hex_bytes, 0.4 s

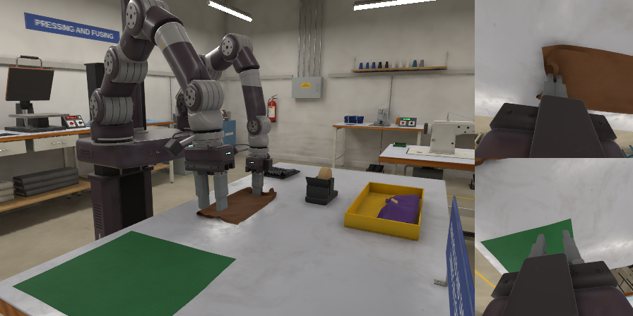R -52 225 670, 7 100 -4, 85 -8 -52, 36. L 69 321 1083, -1 100 -2, -48 -2 -87, 4. Base. Camera 1195, 0 19 98, 100 0 0

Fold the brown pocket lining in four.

8008058038008008009E880286C71E81E80B7FDEEB800800800
